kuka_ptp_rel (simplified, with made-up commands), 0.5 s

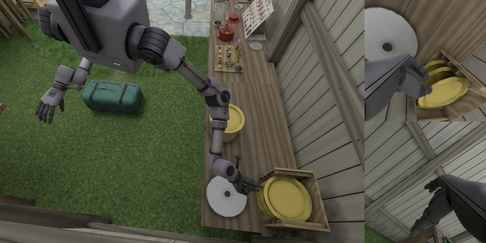R joints -55 14 138 -24 -18 16, 285 -303 1094, 52 -19 -83, 84 26 47, 96, tips 15 -12 123, 26 106 124, 5 106 125, -16 106 122, -40 102 103. L joints -19 47 75 -2 -62 -75, 244 776 985, 1 99 -11, 0 11 99, 19, tips 15 -30 124, 22 -64 125, 5 -64 126, -11 -40 66, -27 -37 59. Torso joints 642. Base. Camera 514 510 1867, -47 -19 -86, -35 94 -2

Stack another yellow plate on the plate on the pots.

R: PTP_REL {A1 -0.04, A2 0.15, A3 -0.07, A4 -0.35, A5 0.05, A6 0.47}
L: PTP_REL {A1 3.71, A2 0.77, A3 -7.04, A4 1.47, A5 4.59, A6 -3.15}
L: GRIP(18.1)
